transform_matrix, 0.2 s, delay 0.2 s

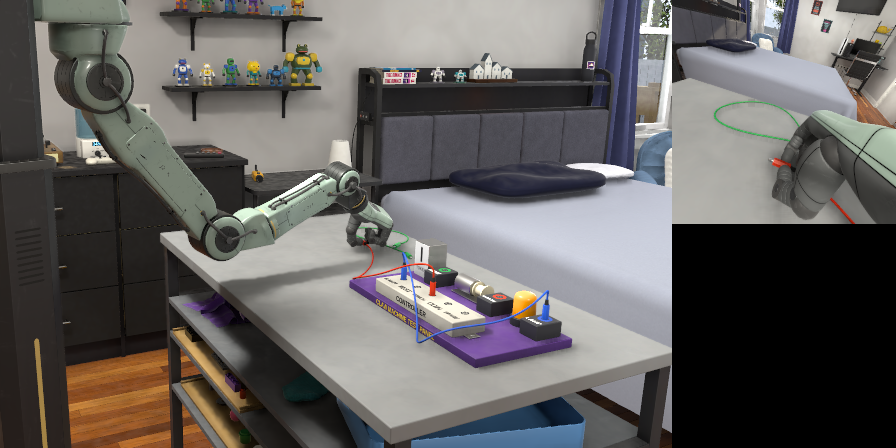R 798 -44 7, 13 35 -93, 94 -34 0, 0, tips 22 42 127, 25 66 130, 8 53 83, -14 48 74. Base. Camera -614 -1278 536, 70 67 -24, 69 -72 2
matrix: 0.318 0.939 0.132 0.798 0.871 -0.344 0.352 -0.044 0.376 0.003 -0.927 0.007; gripper: 0.000; thumb: 0.022 0.042 0.127; index: 0.025 0.066 0.130; middle: 0.008 0.053 0.083; ring: -0.014 0.048 0.074
base: 0.000 0.000 0.000

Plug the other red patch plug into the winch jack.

matrix: 0.317 0.939 0.132 0.798 0.871 -0.344 0.352 -0.044 0.375 0.003 -0.927 0.016; thumb: 0.024 0.047 0.126; index: 0.026 0.061 0.128; middle: 0.008 0.053 0.077; ring: -0.014 0.050 0.069
